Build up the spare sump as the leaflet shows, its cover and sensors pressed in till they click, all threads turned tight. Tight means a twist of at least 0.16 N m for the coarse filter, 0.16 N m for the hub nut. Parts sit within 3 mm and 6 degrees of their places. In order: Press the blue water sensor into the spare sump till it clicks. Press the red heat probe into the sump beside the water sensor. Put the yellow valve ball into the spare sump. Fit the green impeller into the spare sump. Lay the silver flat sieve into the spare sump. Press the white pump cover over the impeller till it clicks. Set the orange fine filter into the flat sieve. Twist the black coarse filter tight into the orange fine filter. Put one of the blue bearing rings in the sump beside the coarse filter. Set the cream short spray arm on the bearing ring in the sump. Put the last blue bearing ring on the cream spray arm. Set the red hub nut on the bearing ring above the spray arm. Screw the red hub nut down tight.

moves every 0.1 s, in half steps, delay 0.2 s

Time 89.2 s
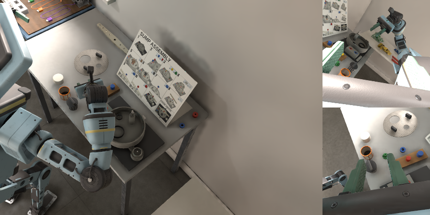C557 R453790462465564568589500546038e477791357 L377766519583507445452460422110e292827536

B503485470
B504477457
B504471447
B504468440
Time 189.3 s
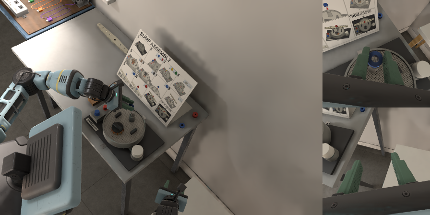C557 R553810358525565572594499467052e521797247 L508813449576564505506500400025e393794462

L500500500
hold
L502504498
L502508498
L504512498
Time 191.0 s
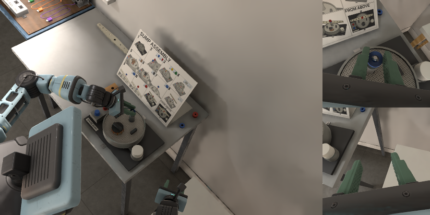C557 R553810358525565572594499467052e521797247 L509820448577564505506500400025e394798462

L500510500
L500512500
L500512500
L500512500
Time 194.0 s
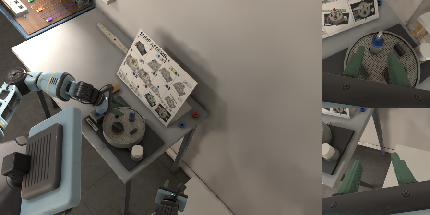C557 R553810358525565572594500467052e521797247 L491818449576565499499501400041e373798467

L394492522500512504500
L396492524500512504500
L396496526498512502500
L396494530498512502500
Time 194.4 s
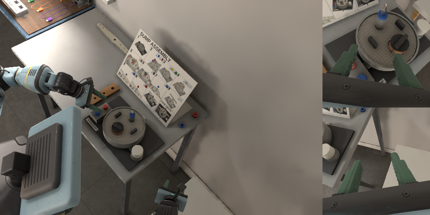C557 R553810358525565572594500467052e521797247 L468816453575566493490501401064e351797466

L397492534500512502500
L405494535500510502500
L423496531500508502500
L446496525500506502500
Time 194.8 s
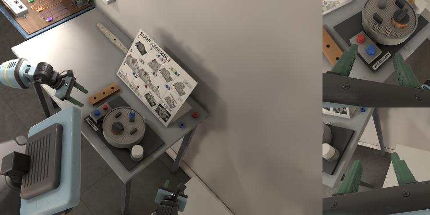C557 R553810358525565572594500467052e521797247 L446814459574566487482501402064e330796459

L475498514
L493500507
hold
hold
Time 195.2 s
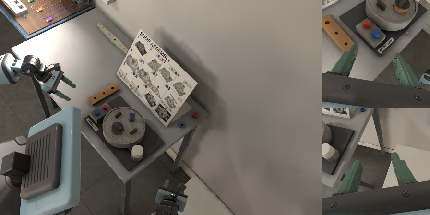C557 R553810358525565572594500467052e521797247 L437814463573567484478501402064e324795456

hold
B502503498
B507507494
B512512488
B516517484
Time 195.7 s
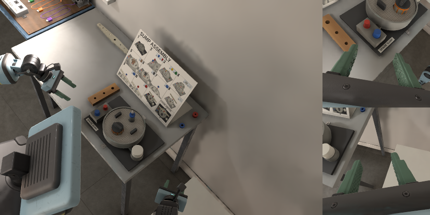C557 R553810358526565572594500466052e520797248 L438813464573567484478501403064e325795459

B521522480
B525526476
L500502502 B528529473
B531532471
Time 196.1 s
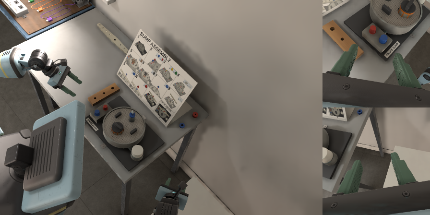C557 R555810361529565570593499462052e516797253 L445813472572567480473501404064e334795474

B533534469
B534536467
B535536466
B535536466
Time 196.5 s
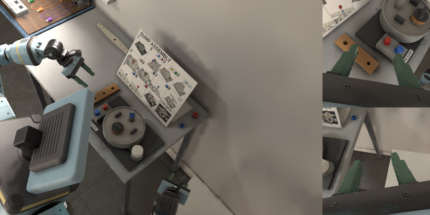C557 R559810366535565567589499454052e510797262 L459814487570567474465501406064e349795499

B534535467
B533533469
B531531471
B528529473
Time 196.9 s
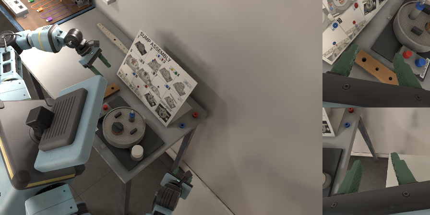C557 R564810371542565564584499445052e505797271 L477814501567567467455500411064e368795524

B524526476
B520522480
B516517484
B512512489
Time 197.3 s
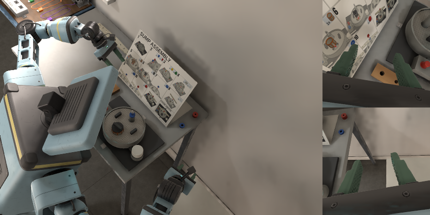C557 R568810374547565560579499439052e502797279 L491814511564567462448500414064e384795541

B507507493
hold
hold
hold
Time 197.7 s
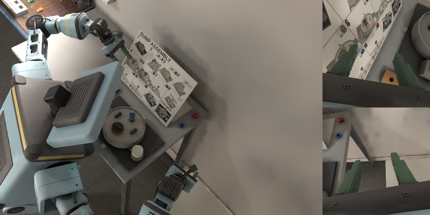C557 R570810375549565559577499436052e501797281 L497814514563567460446500416064e389795546

hold
hold
L486502517502504504500
L469504535505506510500
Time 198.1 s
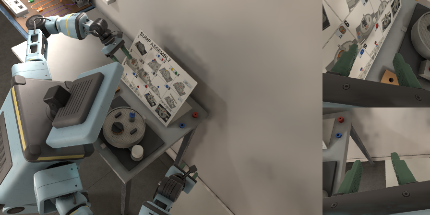C557 R570810375549565559577500437052e501797281 L497814513563567460446500416064e389795546

L456510564509508515500
L452516589512510519500
L455522603512510519500
L461526604514510519500
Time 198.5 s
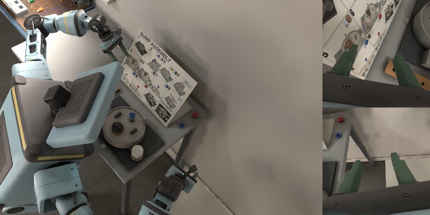C557 R570810375549565559577500437052e501797281 L489816526554575461441500419064e386794545

L468528607516510521500
L474532607516510521500
L480536606516510519500
L484540606516510519500
